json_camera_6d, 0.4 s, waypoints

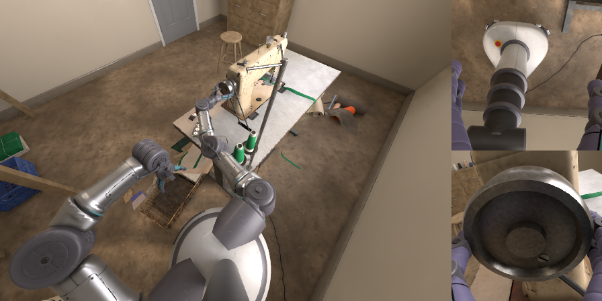R -1 -305 748, 61 -68 41, 78 61 -16, 73, tips 0 -43 97, 8 43 97, -8 42 97. L -179 96 509, 0 50 87, 68 -64 36, 83, tips 0 50 96, 8 -49 97, -8 -49 97. Camera 707, 0 -50 -87
{"right": {"position": [-0.001, -0.305, 0.748], "rotation": [0.141, -0.414, -0.899, 0.778, 0.608, -0.158], "gripper": 0.073, "thumb": [0.000, -0.043, 0.097], "index": [0.008, 0.043, 0.097], "middle": [-0.008, 0.042, 0.097]}, "left": {"position": [-0.179, 0.096, 0.509], "rotation": [-0.734, -0.590, 0.337, 0.680, -0.637, 0.364], "gripper": 0.083, "thumb": [0.000, 0.050, 0.096], "index": [0.008, -0.049, 0.097], "middle": [-0.008, -0.049, 0.097]}}

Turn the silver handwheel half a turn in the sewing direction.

{"right": {"position": [0.000, -0.305, 0.749], "rotation": [-0.485, -0.719, -0.498, 0.631, 0.107, -0.769], "gripper": 0.058, "thumb": [0.000, 0.004, 0.090], "index": [0.008, -0.002, 0.090], "middle": [-0.008, -0.002, 0.089]}, "left": {"position": [-0.178, 0.096, 0.509], "rotation": [-0.734, -0.591, 0.336, 0.679, -0.637, 0.364], "gripper": 0.083, "thumb": [0.000, 0.050, 0.096], "index": [0.008, -0.049, 0.097], "middle": [-0.008, -0.049, 0.097]}}
